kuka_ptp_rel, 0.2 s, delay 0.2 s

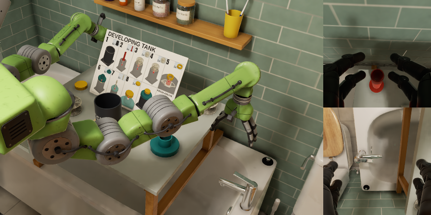R joints 30 60 29 20 127 139 7, 619 -502 136, 0 0 -100, 0 100 0, 126, tips 18 -74 147, 18 74 147, -18 74 147, -18 -74 147. L joints 8 64 7 31 24 -61 97, 898 282 145, 76 0 -65, 0 -100 0, 41, tips 18 29 147, 18 -28 147, -18 -28 147, -18 28 147. Torso joints 642. Base. Camera -314 -737 973, 68 39 -62, 53 -85 5

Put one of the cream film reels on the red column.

L: PTP_REL {A1 0.04, A2 -1.01, A3 0.88, A4 0.89, A5 0.25, A6 -0.91, A7 0.35}
